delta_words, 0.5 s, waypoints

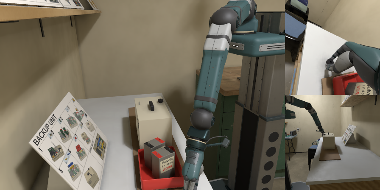R 133 556 586, -1 100 1, -52 0 -86, 9, tips 16 30 124, 15 64 125, 7 44 65. Camera 587, -2 35 94, 100 5 0

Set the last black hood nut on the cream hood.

R left 20 up 93 away 50 tipaway 0 close 9t501512497i502487496m500501498
